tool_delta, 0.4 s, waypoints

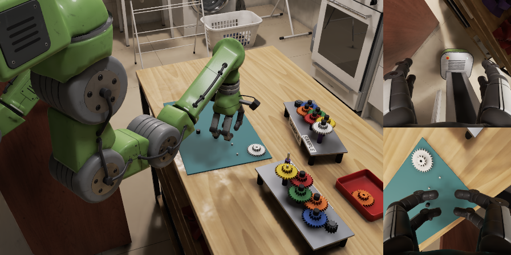R 82 663 837, 1 100 -1, -47 0 -88, 26, tips 19 -22 130, 18 20 130, -18 19 130, -18 -19 130. L -365 656 902, 0 100 0, 90 0 -44, 126, tips 18 74 147, 18 -74 147, -18 -74 147, -18 74 147. Base. Camera 762, -2 61 79, 100 4 0

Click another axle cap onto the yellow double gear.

R412463528501499482493t500504500i500495499m500495499r500505499 L500500500500500500500 B500500500
